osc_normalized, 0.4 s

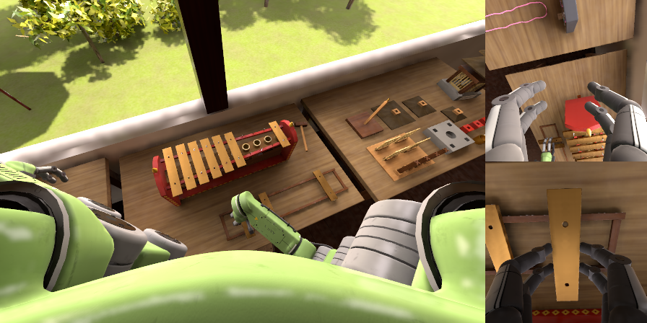R 237 -5 59, 0 0 -100, -37 93 0, 37, tips 18 -26 146, 18 26 146, -18 26 146, -18 -26 146. L 260 600 387, 0 0 -100, 99 15 0, 64, tips 18 40 147, 18 -39 146, -18 -39 146, -18 40 146. Base. Head 0 63. Camera 95 2 923, 45 0 -89, 0 -100 0

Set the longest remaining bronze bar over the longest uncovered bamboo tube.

[0.139, -0.005, 0.412, 0.000, 0.000, 0.000, 0.66, 0.000, 0.000, 0.000, 0.000, 0.000, 0.000, 0.000, 0.000, 0.000, 0.000, 0.000, 0.000, 0.002, 0.000, -0.001, 0.000, 0.000, 0.000, -0.02, 0.000, 0.000, 0.000, 0.000, 0.000, 0.000, 0.000, 0.000, 0.000, 0.000, 0.000, 0.000, 0.000, 0.000, 0.000, 0.000, 0.000]
